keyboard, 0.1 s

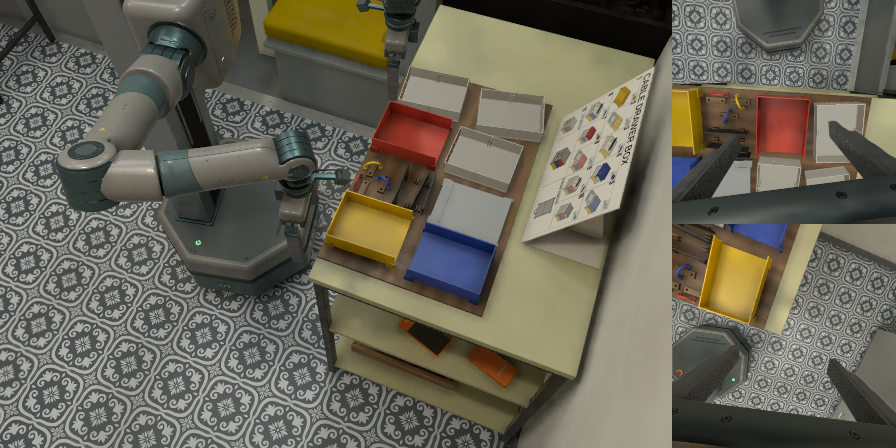R -115 1175 657, 0 100 0, -19 -1 -98, 128. L 96 1192 1091, 0 100 -1, 19 1 98, 128. Base. Camera 1439, -4 87 49, 100 4 0

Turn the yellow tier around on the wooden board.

R> f1 s1 L> s1 B 11 -20 -1.8
